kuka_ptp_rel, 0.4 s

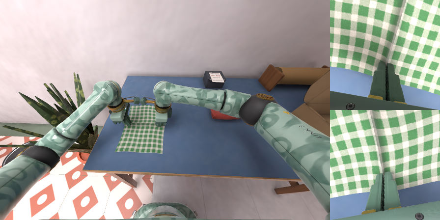R joints 84 10 -88 84 105 -96 14, 494 29 824, 0 13 -99, 100 -1 0, 2. L joints 51 30 -39 102 106 -136 6, 501 187 824, 1 -12 -99, -100 0 -1, 2. Torso joints 261. Base. Head 0 49. Camera 178 0 1292, 66 0 -75, 0 -100 0

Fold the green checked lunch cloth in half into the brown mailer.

R: PTP_REL {A1 6.11, A2 0.51, A3 1.16, A4 2.35, A5 7.52, A6 -4.52, A7 3.67}
R: GRIP(0.0)
L: PTP_REL {A1 9.15, A2 3.90, A3 -4.77, A4 2.72, A5 11.72, A6 -2.68, A7 8.09}
L: GRIP(0.7)
